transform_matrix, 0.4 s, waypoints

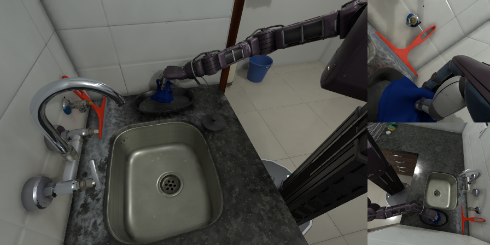R 610 194 941, 51 15 -85, 66 57 49, 8, tips 14 23 104, 19 43 106, 3 45 108, -10 44 101, -24 40 92. Camera 224 648 1395, 36 -56 -75, -84 -54 0
matrix: -0.556 0.658 0.508 0.610 0.810 0.567 0.151 0.194 -0.189 0.495 -0.848 0.941; gripper: 0.008; thumb: 0.014 0.023 0.104; index: 0.019 0.043 0.106; middle: 0.003 0.045 0.108; ring: -0.010 0.044 0.101; little: -0.024 0.040 0.092

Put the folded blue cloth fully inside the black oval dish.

matrix: -0.555 0.658 0.510 0.611 0.810 0.566 0.151 0.196 -0.189 0.497 -0.847 0.921; gripper: 0.000; thumb: 0.019 0.066 0.080; index: 0.014 0.016 0.090; middle: 0.004 0.028 0.098; ring: -0.010 0.040 0.100; little: -0.023 0.040 0.092
